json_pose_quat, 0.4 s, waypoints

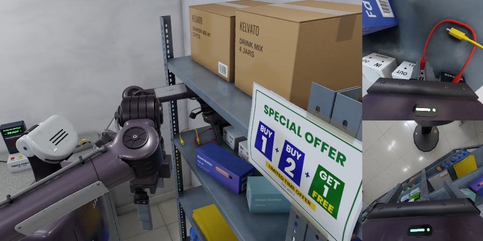R 362 -101 1575, 0 0 -100, 0 100 0, 110. L 487 617 1296, 31 -16 -94, -45 85 -29, 11. Base. Camera 505 -536 2012, -14 87 -48, 99 13 -6
{"right": {"position": [0.362, -0.101, 1.575], "rotation": [0.001, 0.000, -1.000, 0.001], "gripper": 0.110}, "left": {"position": [0.487, 0.617, 1.296], "rotation": [0.132, -0.250, 0.952, -0.117], "gripper": 0.011}, "base": [0.000, 0.000, 0.000]}

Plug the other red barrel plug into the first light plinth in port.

{"left": {"position": [0.496, 0.622, 1.296], "rotation": [0.122, -0.250, 0.953, -0.120], "gripper": 0.001}}
